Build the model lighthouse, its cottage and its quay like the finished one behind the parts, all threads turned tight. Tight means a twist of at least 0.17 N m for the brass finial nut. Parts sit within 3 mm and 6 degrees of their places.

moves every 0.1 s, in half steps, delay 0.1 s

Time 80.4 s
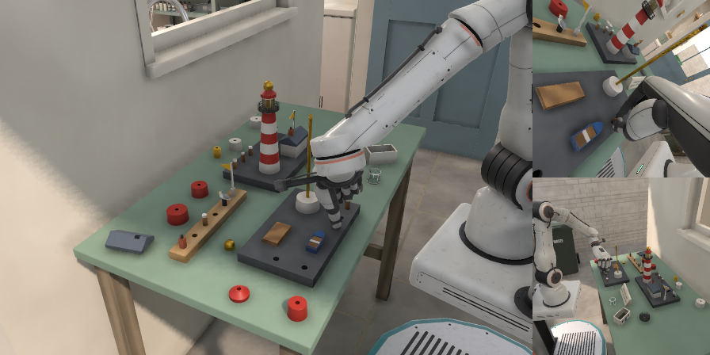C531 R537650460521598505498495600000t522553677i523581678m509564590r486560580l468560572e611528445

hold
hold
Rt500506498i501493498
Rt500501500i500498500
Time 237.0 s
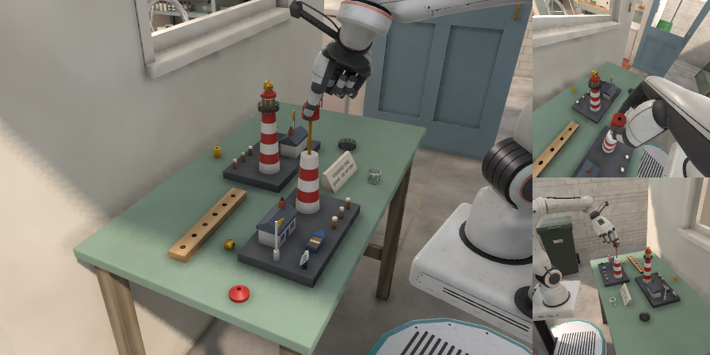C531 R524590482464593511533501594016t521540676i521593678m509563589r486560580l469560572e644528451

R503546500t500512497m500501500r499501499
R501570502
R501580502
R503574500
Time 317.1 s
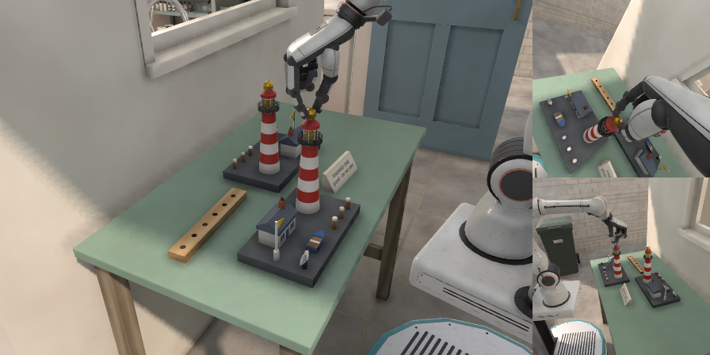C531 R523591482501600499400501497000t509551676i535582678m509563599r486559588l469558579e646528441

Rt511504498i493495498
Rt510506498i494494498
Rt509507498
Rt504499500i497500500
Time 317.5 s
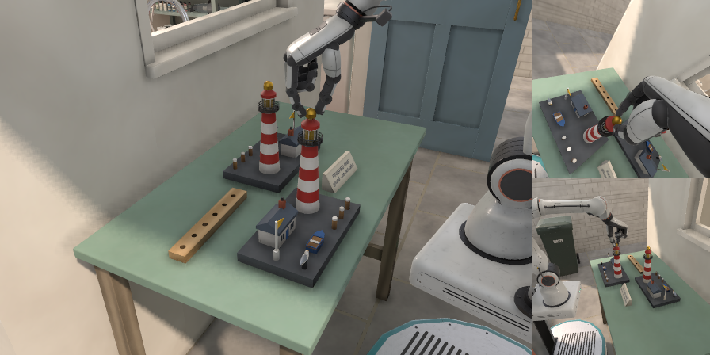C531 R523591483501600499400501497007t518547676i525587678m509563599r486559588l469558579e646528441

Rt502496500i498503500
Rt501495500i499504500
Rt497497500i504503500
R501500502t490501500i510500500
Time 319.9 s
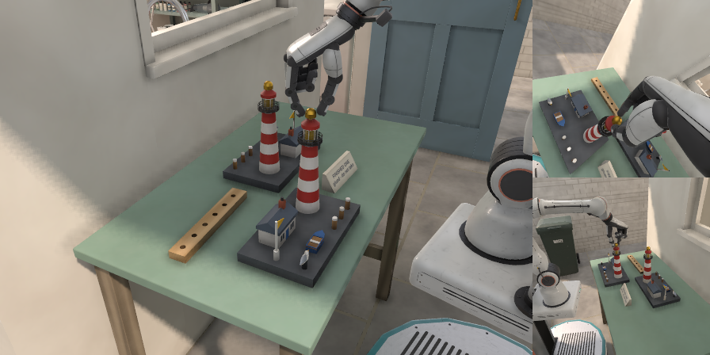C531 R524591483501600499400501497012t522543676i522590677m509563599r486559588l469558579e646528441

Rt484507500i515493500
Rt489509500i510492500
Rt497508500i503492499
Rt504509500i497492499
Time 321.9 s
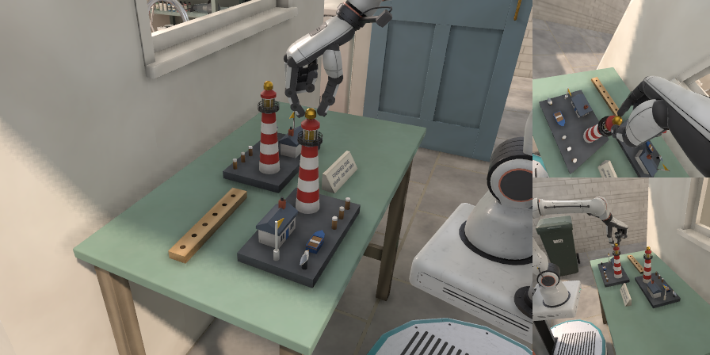C531 R524591483501600499400501497013t521542676i524590677m509563599r486559588l469558579e646529441

Rt486508500i513492500
Rt494508500i506492500
Rt502509500i499492499
Rt506509499i495492498
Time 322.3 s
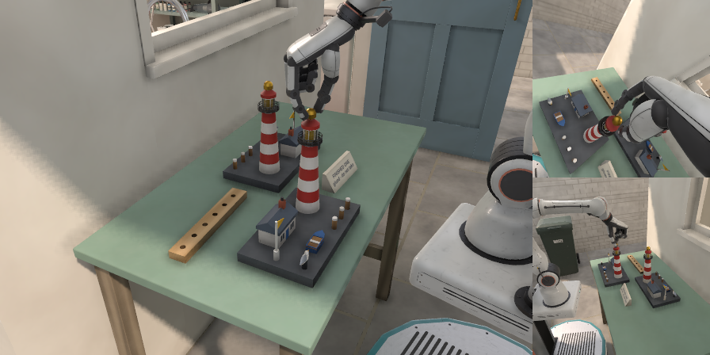C531 R524591482501600499400501497002t504550676i540583678m509563599r486559588l469558579e646529441

Rt507505500
Ri496495499
Rt507503499i495496498
Rt508503499i494496498
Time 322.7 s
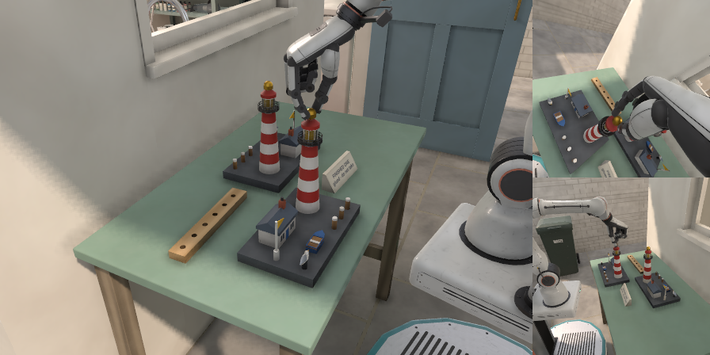C531 R524591482501600499400501497000t507553676i537581678m509563599r486559588l469558579e646528441

Rt510502499i494496498
Rt511503499i494496498
Rt511504498i493495497
Rt511505498i494494497
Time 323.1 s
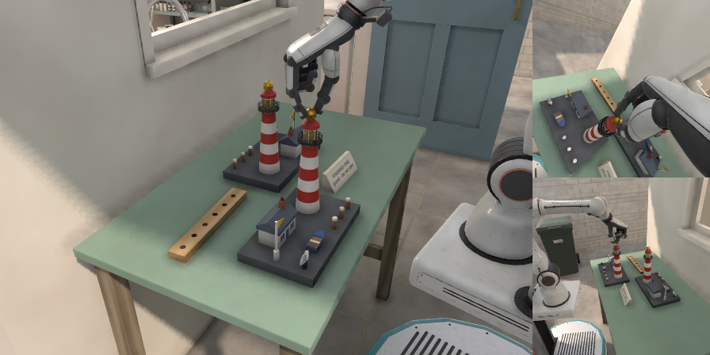C531 R523591482501600499400501497004t512549676i531585678m509563599r486559588l469558579e646528441

Rt509506498i495493498
Rt505500500i497500500
Rt502497500i498502500
Rt502495500i500504500
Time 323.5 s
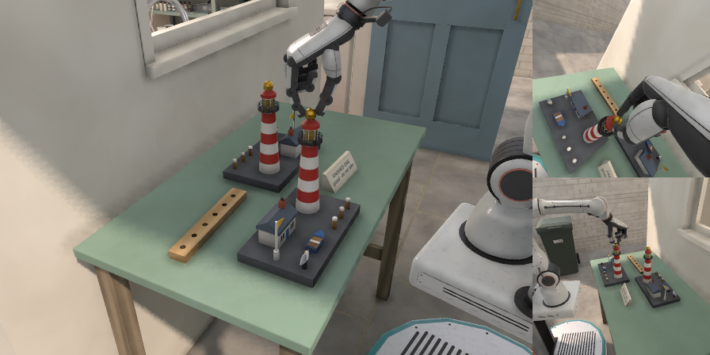C531 R523591483501600499400501497008t520546676i523588678m509563599r486559588l469558579e646528441

Rt498496500i502503500
Rt491499500i508500500
Rt485505500i513496500
Rt485508500i515492500
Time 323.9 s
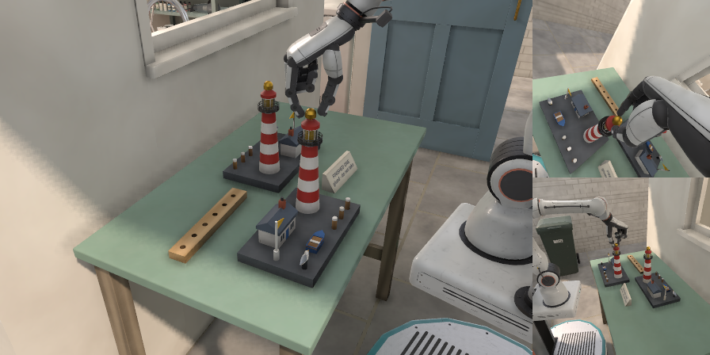C531 R524591482501600499400501497014t518542676i525591678m509563599r486559588l469558579e646529441

Rt491509499i509492499
Rt499508499i502492498
Rt505509499i496492498
Rt507508499i495492498
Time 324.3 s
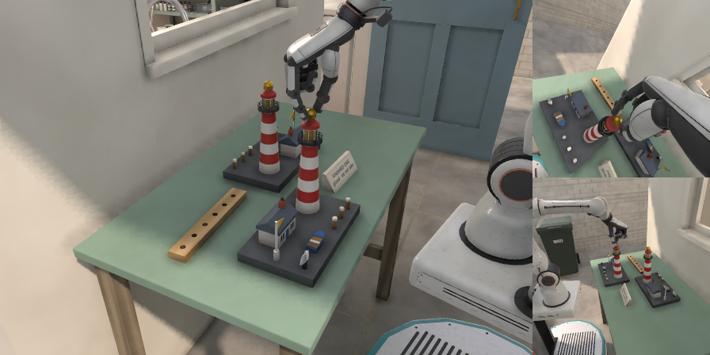C531 R524591482501600499400501497000t504552676i539582677m509563599r486559588l469558579e646528441

R501500502t507504500i496495499
Ri496496499
Rt508503499i495496498
Rt509502499i494496498
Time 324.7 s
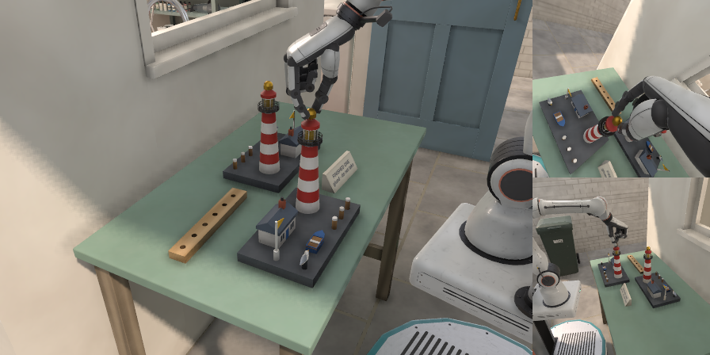C531 R523591482501600499400501497000t507553676i536581678m509563599r486559588l469558579e646528441

Rt511503499i494496498
Rt511504499i493496498
Rt511505498i494495498
Rt510506498i495494498
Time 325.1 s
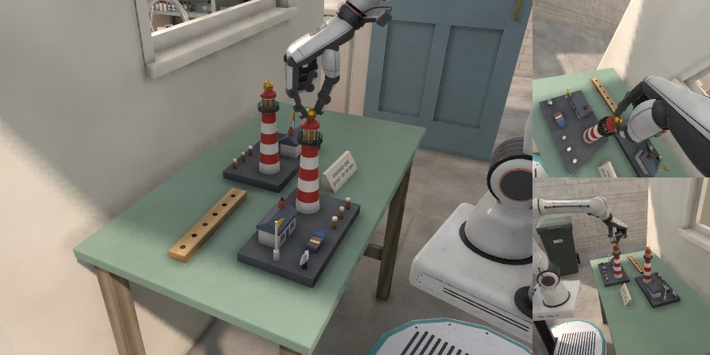C531 R523591483501600499400501497005t514548677i529586678m509563599r486559588l469558579e646528441

Ri497493498
Rt503499499i497501499
Rt502496499i499504499
Rt500496500
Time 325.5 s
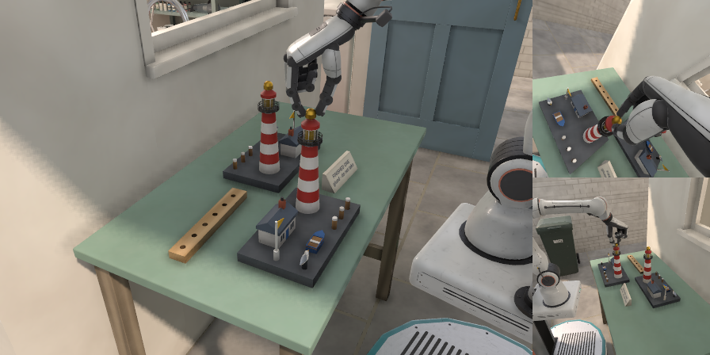C531 R523591483501600499400501497008t521546676i523587678m509563599r486559588l469558579e646528441

Rt494498500i506502500
Rt487502500i512498500
Rt484507500i515494500
Rt488509500i511492500
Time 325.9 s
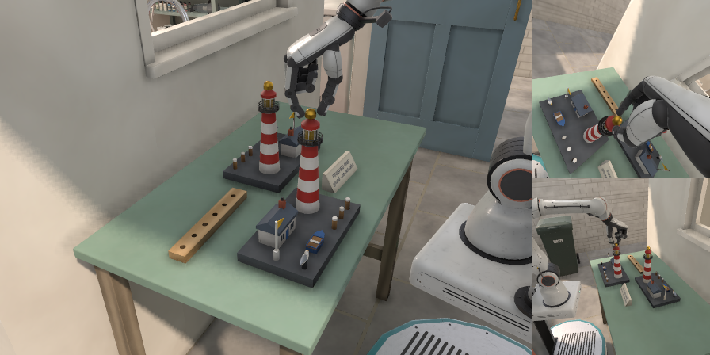C531 R524591483501600499400501497012t515543676i529590677m509563599r486559588l469558579e646528441

Rt496508500i504492500
Rt503508499i498492499
Rt506508499i495491498
Rt507505500i496494499
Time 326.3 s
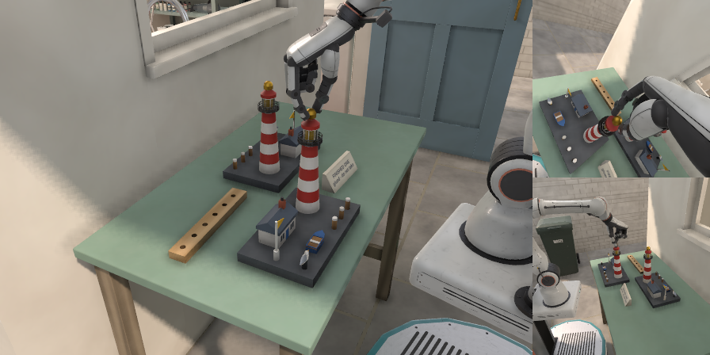C531 R524591483501600499400501497000t505553676i539581678m509563599r486559588l469558579e646528441

Ri496495499
Rt508503499i496496498
Rt509503499i495496498
Rt510503498i494496497
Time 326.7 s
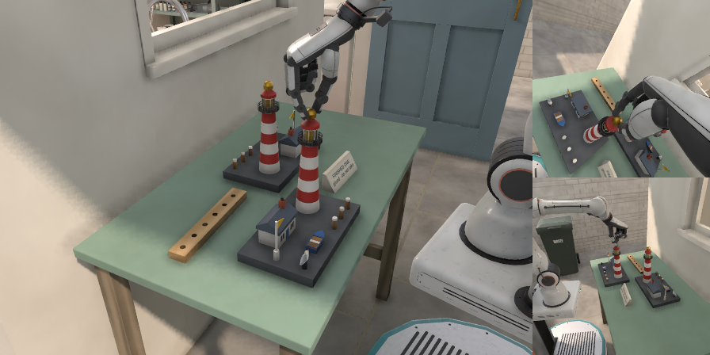C531 R523591482501600499400501497000t508553676i536582678m509563599r486559588l469558579e646528441

Rt511503498i493496497
Rt511504498i493495497
Rt510505498i493494498
Rt509507498
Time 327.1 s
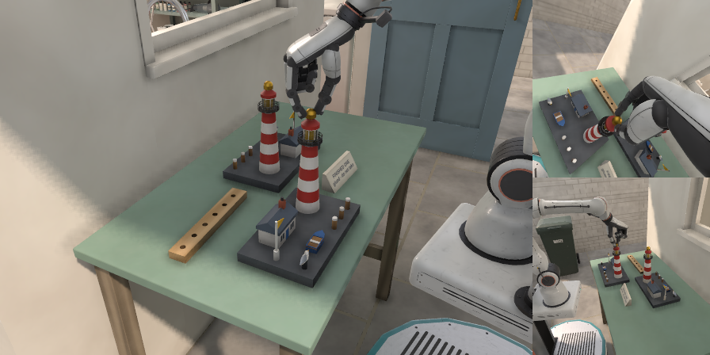C531 R523591483501600499400501497006t515548676i528587678m509563599r486559588l469558579e646528441

Rt504499500i497500500
Rt502496500i499502500
Rt501495500i500504500
Rt497497500i504502500
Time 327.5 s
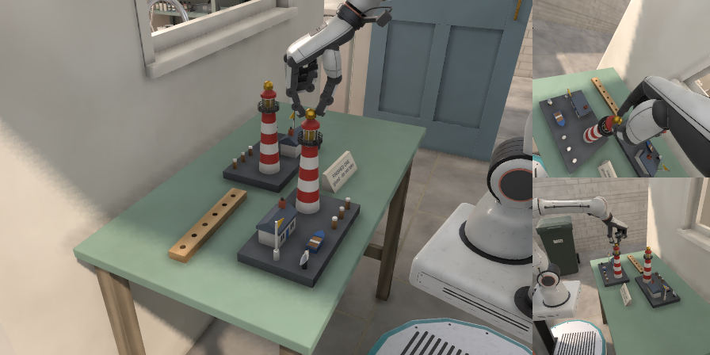C531 R523591483501600499400501497009t521545676i522589678m509563599r486559588l469558579e646528441

Rt490501500i510500500
Rt484505500i514495500
Rt485508500i513492500
Rt492508500i507492499
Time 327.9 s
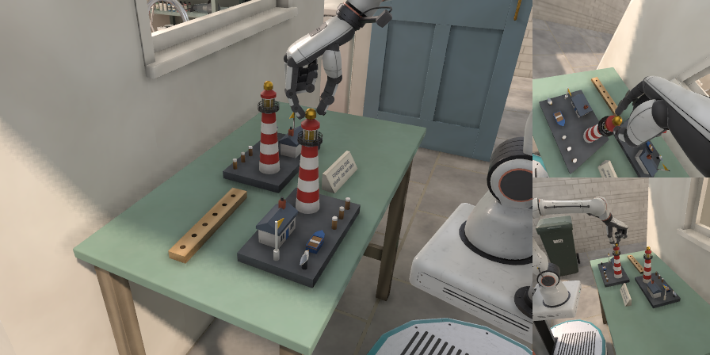C531 R524591483501600499400501497011t512544676i532589678m509563599r486559588l469558579e646528441

Rt500509500i500492499
Rt506509499i496492498
Rt507508499i495492498
R501500502t507504500i496495499
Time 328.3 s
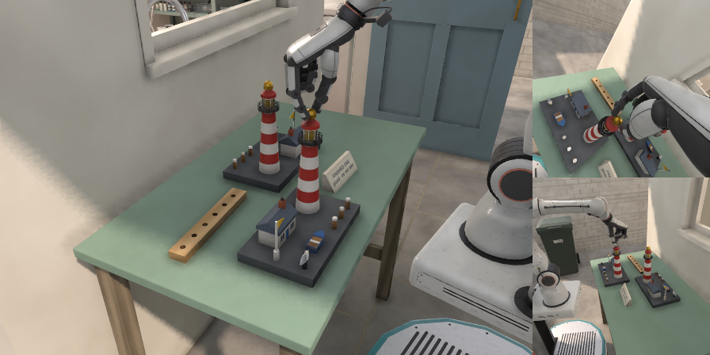C531 R523591482501600499400501497000t505554676i538580678m509563599r486559588l469558579e646528441

Rt507503499i496496498
Rt509502499i495496498
Rt510502499i494496498
Rt510503499i493496498
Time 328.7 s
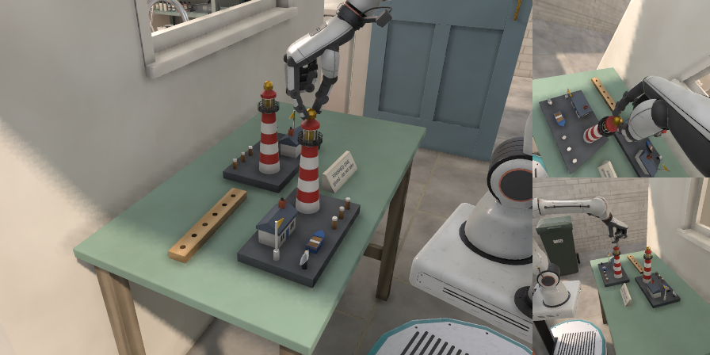C531 R523591482501600499400501497000t508552676i535582678m509563599r486559588l469558579e646528441

Rt511504498i493495497
Rt511506498i494494497
Rt510507498i495493498
hold
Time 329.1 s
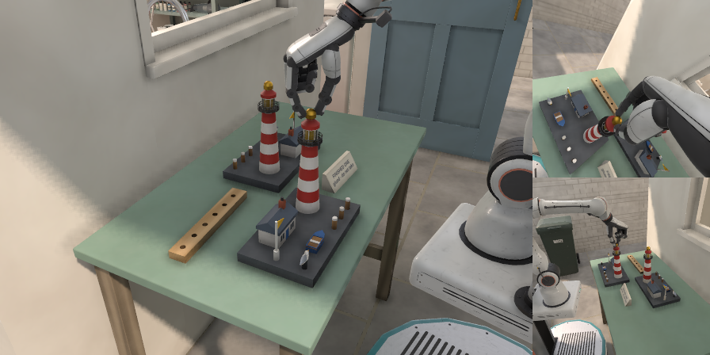C531 R523591483501600499400501497007t517547676i526587678m509563599r486559588l469558579e646528441

Rt503498500i498501500
Rt501495499i499504499
Rt499496499i501504499
Rt493498500i507501500
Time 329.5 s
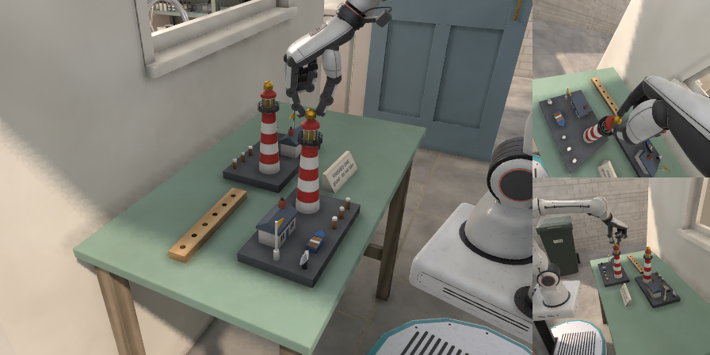C531 R523591483501600499400501497010t521545676i522589678m509563599r486559588l469558579e646528441

Rt486503500i513497500
Rt484507500i515493500
Rt489509500i510492500
Rt497509500i503492500
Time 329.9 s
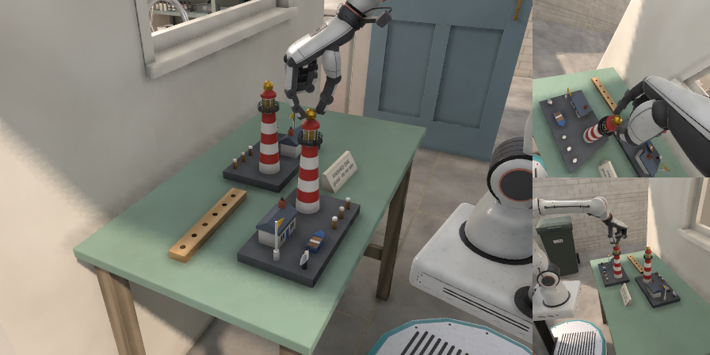C531 R524591483501600499400501497009t508545676i535587678m509563599r486559588l469558579e646528441

Rt504509500i497492499
Rt507508499i495492498
R503500500t507504500i496494498
Rt507503499i496495498
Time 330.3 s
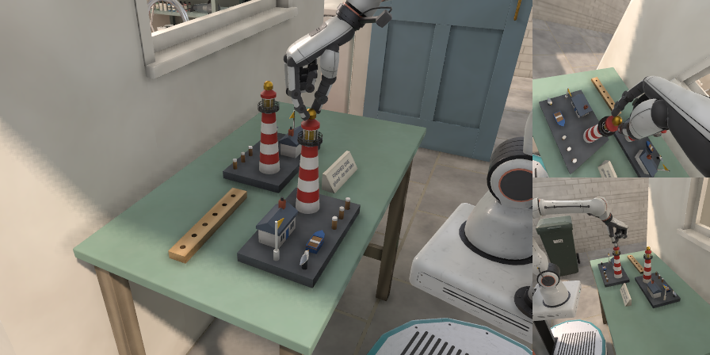C531 R523591483501600499400501497000t506554676i537581678m509563599r486559588l469558579e646528441

Rt508502499i495495498
Rt509502499i494496498
Rt511502499i494496498
R501500502t511503499i493495497
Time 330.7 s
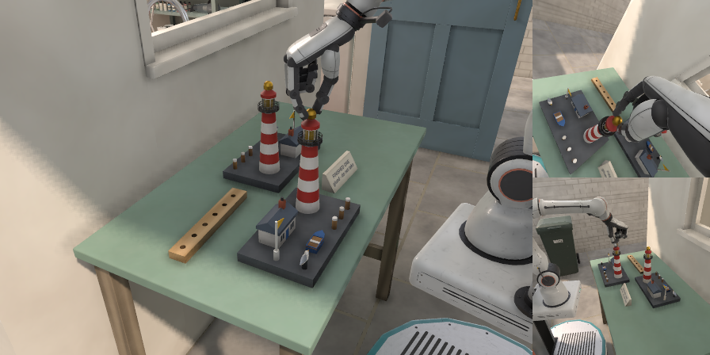C531 R523591482501600499400501497001t509552676i533583678m509563599r486559588l469558579e646528441

Rt511504498i493494497
Rt510506498i494493497
Rt509507498
Rt505499500i498500500
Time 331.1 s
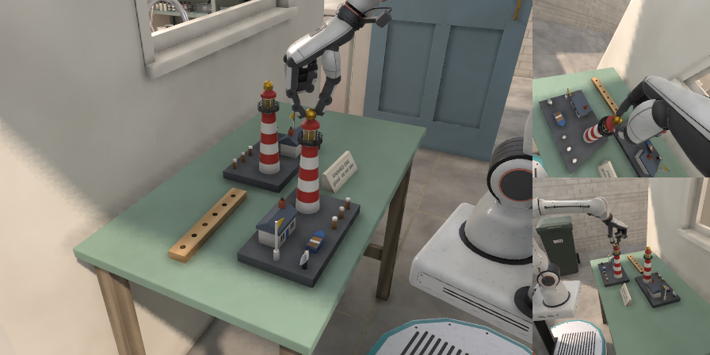C531 R523591483501600499400501497007t518547676i524587678m509563599r486559588l469558579e646528441

Rt502496500i499503500
Rt501496500i500504500
Rt496497500i505502500
Rt489501500i511499500
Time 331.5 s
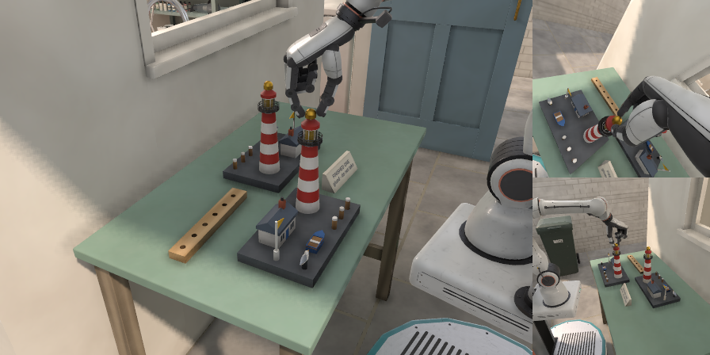C531 R523591483501600499400501497012t522543676i522590678m509563599r486559588l469558579e646528441

R501500502t484506500i515494500
Rt486508500i513492500
Rt494509499i506492499
Rt502509499i499492498
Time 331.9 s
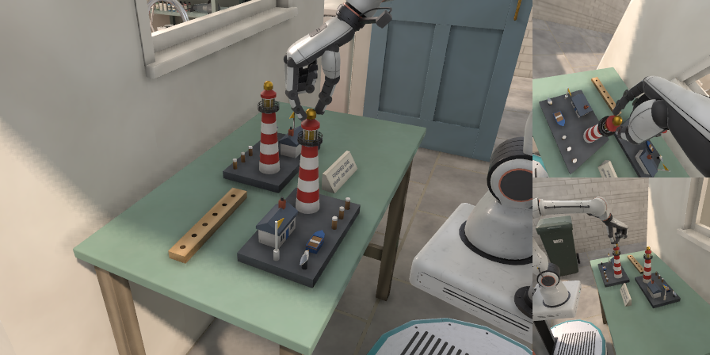C531 R523592483501600499400501497006t506547676i538585678m509563599r486559588l469558579e646528441

Rt506509499i495492498
Rt507505500i495494499
hold
Rt508503499i496496498
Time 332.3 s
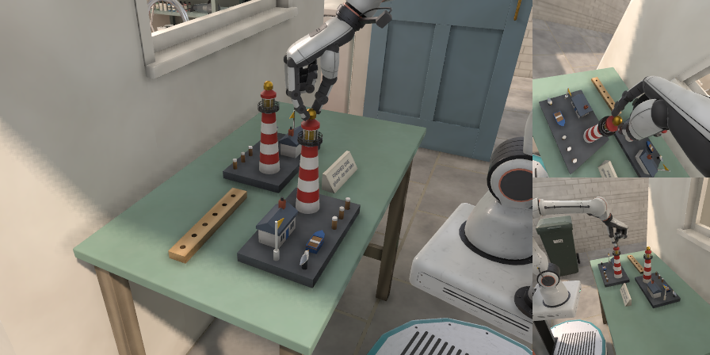C531 R523591482501600499400501497000t506554676i537580678m509563599r486559588l469558579e646528441

Rt509503499i495496498
Rt510503499i494496498
Rt511503499i493496498
Rt511504498i492495497
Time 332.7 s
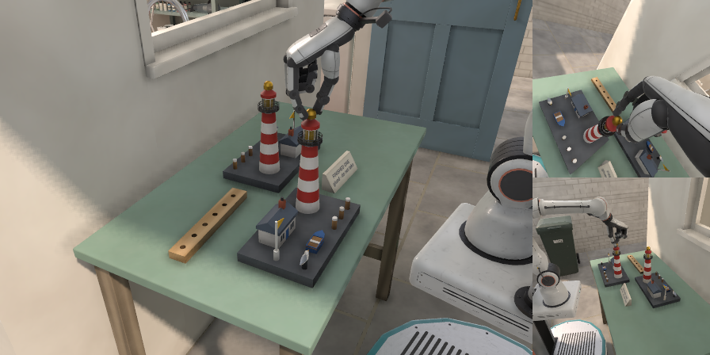C531 R523591482501600499400501497002t510550676i533584678m509563599r486559588l469558579e646528441

Rt511506498i493494497
Rt509507498i495493498
Rt505500500i497500500
Rt503498500i499502500
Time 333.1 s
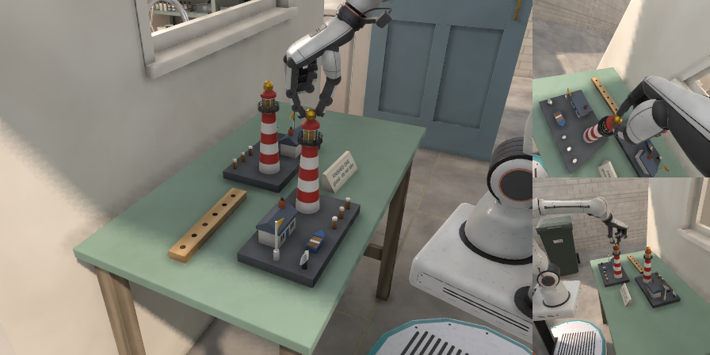C531 R523592483501600499400501497008t520546676i523587678m509563599r486559588l469558579e646528441

Rt501496499i500504499
Rt498497499i503503499
Rt491499500i508500500
Rt485504500i513496500
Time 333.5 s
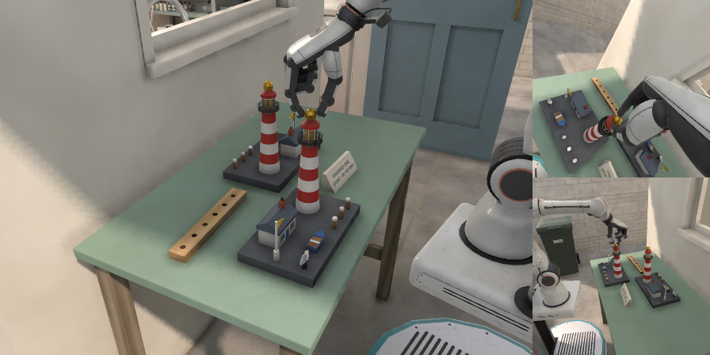C531 R523592483501600499400501497013t521543676i523591677m509563599r486559588l469558579e646528441

Rt484508500i514492500
Rt491509500i509492500
Rt499508500i502492500
Rt505509500i496492499
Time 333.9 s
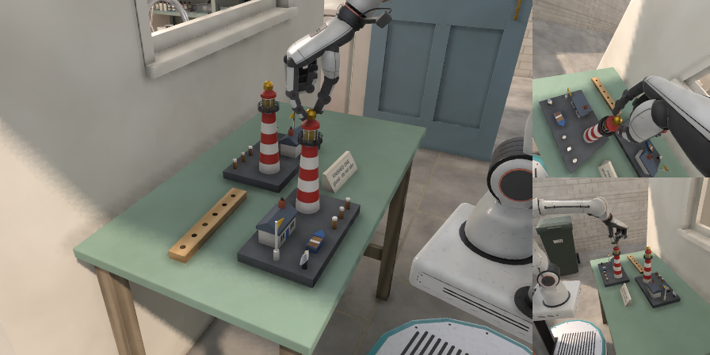C531 R523592483501600499400501497003t504549676i539584678m509563599r486559588l469558579e646528441

Rt507508499i495492498
Rt507504499i496495498
Rt507503499i496495498
Rt508502499i495496498
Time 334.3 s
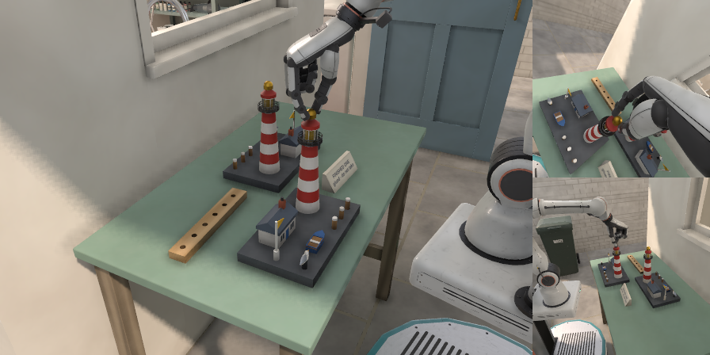C531 R523591482501600499400501497000t506554676i537581678m509563599r486559588l469558579e646528441

Rt509503499i494496498
Rt510503499i493496498
Rt511504498i493495497
Rt511505498i494494497
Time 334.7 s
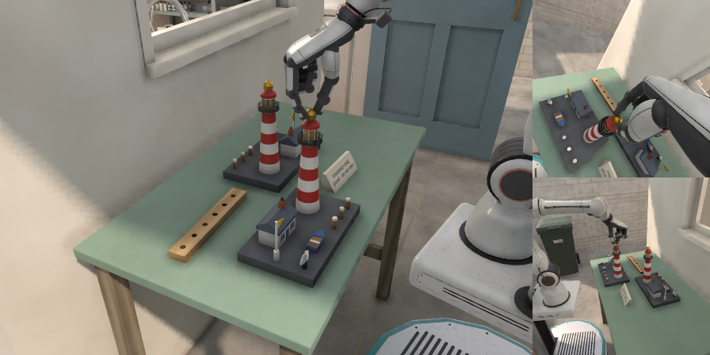C531 R523592483501600499400501497004t511549676i531585678m509563599r486559588l469558579e646528441

R503500500t510506498i495493497
Rt508507498
Rt504499500i498501500
Rt502496500i499503500
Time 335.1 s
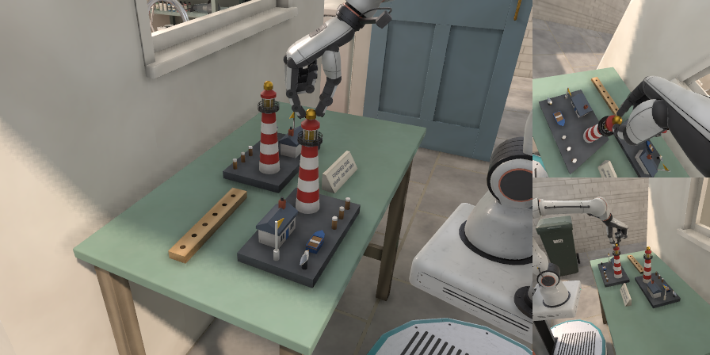C531 R523592483501600499400501497008t520547676i523587678m509563599r486559588l469558579e646528441

Rt500496500i500503500
Rt494498500i506501500
Rt487502500i512498500
Rt484507500i515494500
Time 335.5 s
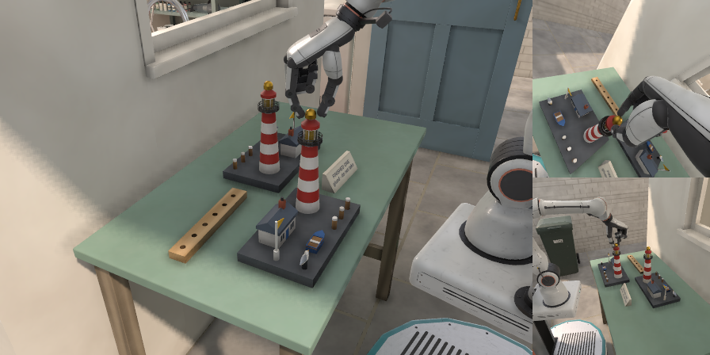C531 R524592482501600499400501497013t520543676i524590678m509563599r486559588l469558579e646528441

Rt488509500i511492500
Rt496508499i504492499
Rt503508499i498492498
Rt506508499i495492498
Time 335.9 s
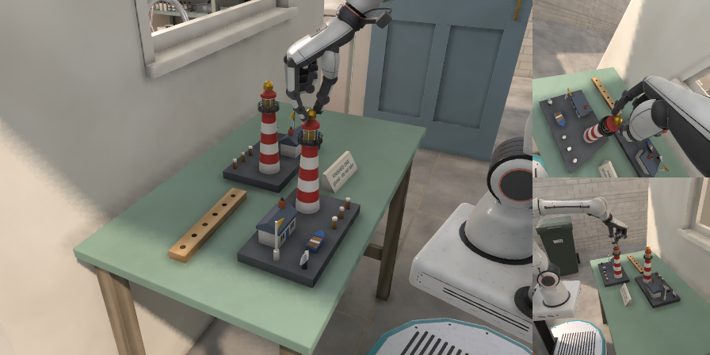C531 R524592483501600499400501497000t504551676i539582678m509563599r486559588l469558579e646528441

Rt507505500i496494499
Rt507504500i496495499
Rt508503499i496496498
Rt509503499i495496498
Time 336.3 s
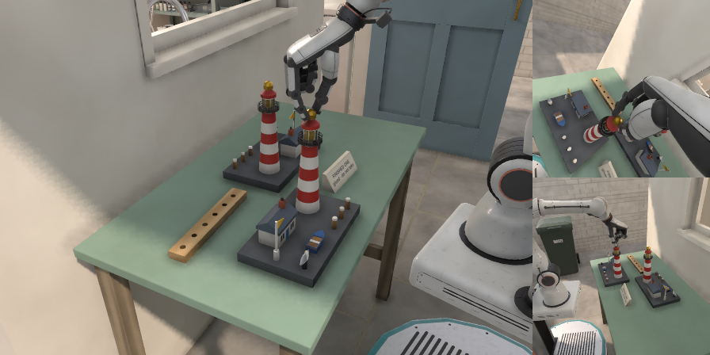C531 R523592482501600499400501497000t507553676i536581678m509563599r486559588l469558579e646528441

Rt510503498i494496497
Rt511503499i493495498
Rt511504498i493495497
Rt511506498i494494497
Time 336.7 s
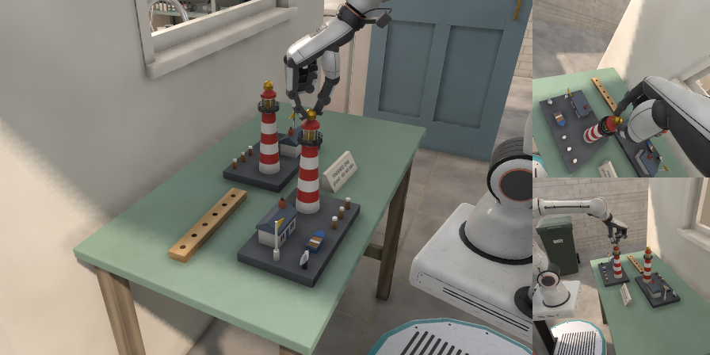C531 R523592483501600499400501497005t513549676i530585678m509563599r486559588l469558579e646528441

Rt509507498i496493498
Rt505499500i497500500
Rt502497500i498502500
Rt501496500i499503500
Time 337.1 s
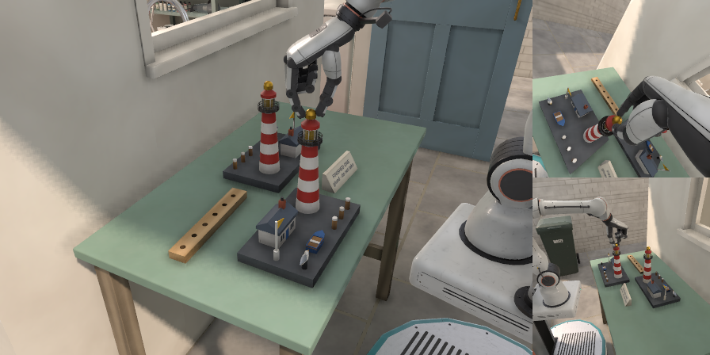C531 R524592483501600499400501497008t521546676i523588678m509563599r486559588l469558579e646528441

Rt497497500i504502500
Rt490500500i510499500
Rt485505500i515495500
Rt485508500i513493500
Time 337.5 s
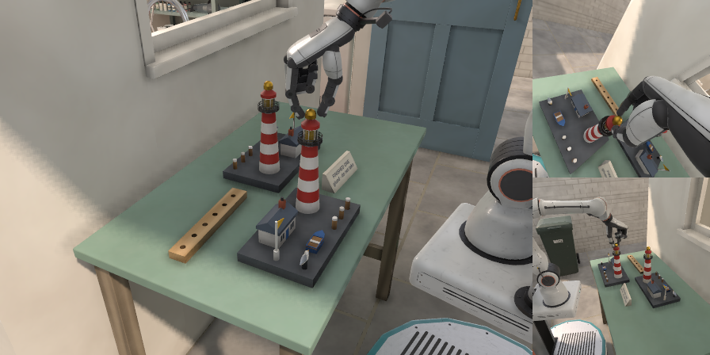C531 R524592483501600499400501497013t518543676i527590678m509563599r486559588l469558579e646528441

Rt492509500i507493499
Rt500508499i500492498
Rt506509499i496491498
Rt506507499i495492498
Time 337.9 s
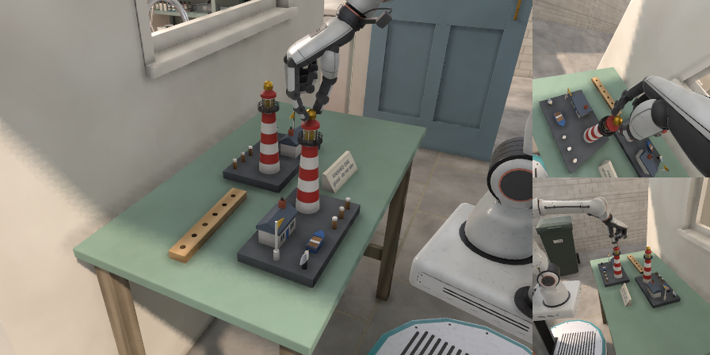C531 R524592483501600499400501497000t504552676i539582677m509563599r486559588l469558579e646528441

Rt507504500i496495499
Ri496496498
Rt509503499i495496498
Rt510502499i494496498
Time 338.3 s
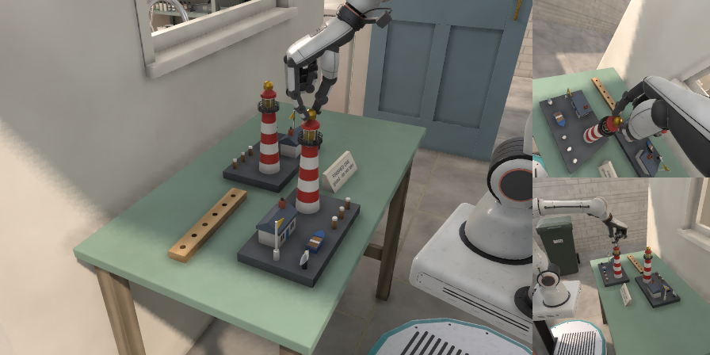C531 R523592482501600499400501497000t507553676i536581678m509563599r486559588l469558579e646528441

Rt511503498i493496498
Rt511504498i493495497
Rt511505498i494494497
Rt510506498i495493498
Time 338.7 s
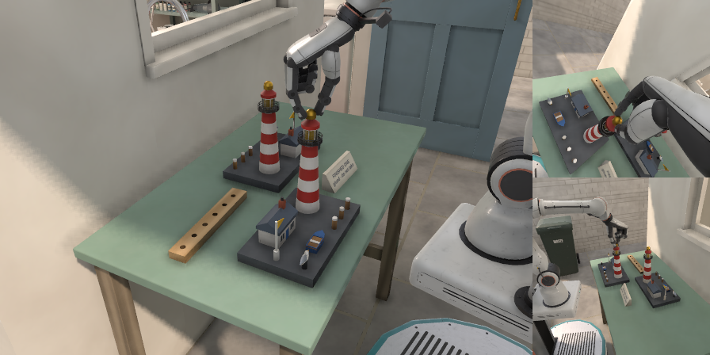C531 R523592482501600499400501497006t514548676i528586678m509563599r486559588l469558579e646528441

Rt508507498
Rt503498500i498501500
Rt501495500i499504500
R502502499t499496500i501503499
